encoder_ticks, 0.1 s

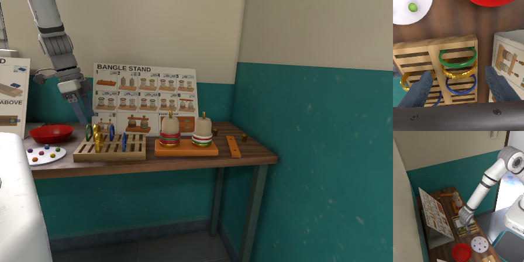R joints -64 40 106 -28 38 116, 347 443 103, 25 -13 -96, 49 87 2, 77. Torso joints 489. Base. Camera 164 -290 302, 64 70 -32, 75 -66 7
1321,2501,3254,1735,2475,3368,77,489,0,0,2048

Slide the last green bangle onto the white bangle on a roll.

1311,2511,3242,1719,2497,3375,77,489,0,0,2048
